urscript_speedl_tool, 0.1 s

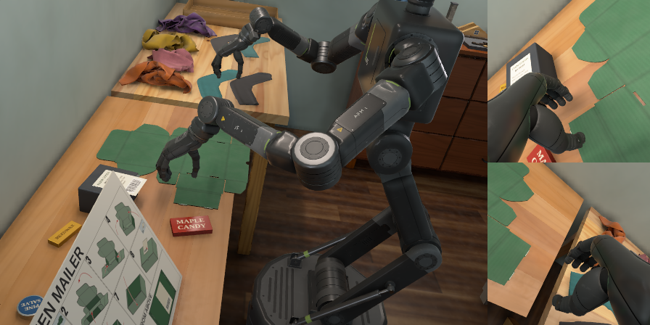R 29 620 1563, 9 100 -1, -99 9 6, 54, tips 15 12 125, 21 81 125, 4 81 125, -12 82 122, -28 84 109. L -75 709 1036, 14 99 0, 99 -14 -5, 54, tips 15 -12 124, 21 -81 125, 4 -81 125, -12 -82 122, -28 -84 109. Base. Camera 1580, 7 53 84, 99 -13 0

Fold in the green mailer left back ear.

speedl(in_tool([0.167, 0.099, 0.088, 0.04, 0.00, -0.02]), a=5) # right
rq_move(112) # right
set_thumb([0.000, 0.000, 0.000]) # right
set_index([0.000, 0.000, 0.000]) # right
set_middle([0.000, 0.000, 0.000]) # right
set_ring([0.000, 0.000, 0.000]) # right
set_little([0.000, 0.000, 0.000]) # right
speedl(in_tool([0.000, 0.000, 0.000, 0.00, 0.00, 0.00]), a=5) # left
rq_move(111) # left
set_thumb([0.000, 0.000, 0.000]) # left
set_index([0.000, 0.000, 0.000]) # left
set_middle([0.000, 0.000, 0.000]) # left
set_ring([0.000, 0.000, 0.000]) # left
set_little([0.000, 0.000, 0.000]) # left
set_base([0.000, 0.000, 0.00])
